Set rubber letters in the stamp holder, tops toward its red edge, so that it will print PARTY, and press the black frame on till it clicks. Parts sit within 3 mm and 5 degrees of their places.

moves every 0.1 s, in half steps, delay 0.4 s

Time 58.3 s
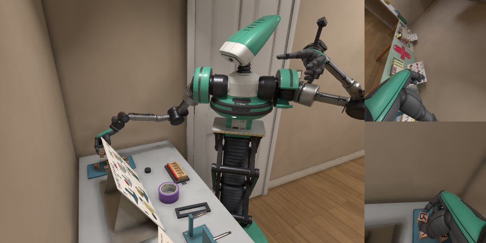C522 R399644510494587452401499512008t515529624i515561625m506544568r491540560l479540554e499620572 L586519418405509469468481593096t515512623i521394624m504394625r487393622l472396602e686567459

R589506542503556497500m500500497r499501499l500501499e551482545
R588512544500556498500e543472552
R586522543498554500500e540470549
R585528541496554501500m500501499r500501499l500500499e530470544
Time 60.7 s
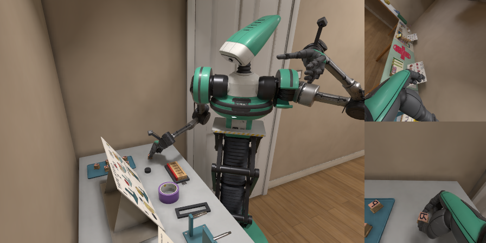C522 R455670540447585497495500600009t515529624i515561625m507545562r490542556l478541551e535622580 L586519418405509469468481593096t515512623i521394624m504394625r487393622l472396602e686567459

R500500500
hold
R498500500
hold
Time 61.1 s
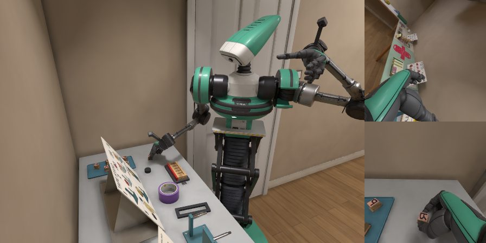C522 R455672540447585497495500600009t516529624i515561625m507545562r490542556l478541551e535622580 L586519418405509469468481593096t515512623i521394624m504394625r487393622l472396602e686567459

hold
hold
Rt501513496i502488496r500501500
Rt500505499i501495499
Rt500499500i500501500r500499500
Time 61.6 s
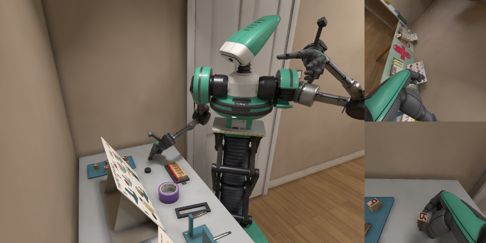C522 R455672540447585497495500600010t515529624i516562625m507545562r490543556l478541551e535622580 L586519418405509469468481593096t515512623i521394624m504394625r487393622l472396602e686567459

Rt500499500i500501500r500499500
Rt500498500i500501500
Rt500498500i500502500
Rt500495500i500506500m500500501r500500501l500500501
Rt500494500i500508500m500499505r500500503l501498503
Rt500496500m500499506r500499504l500499504
Rm500500506r500499507l501498504
Rm500500506r500499505l500499505
Rm500499505r500499505
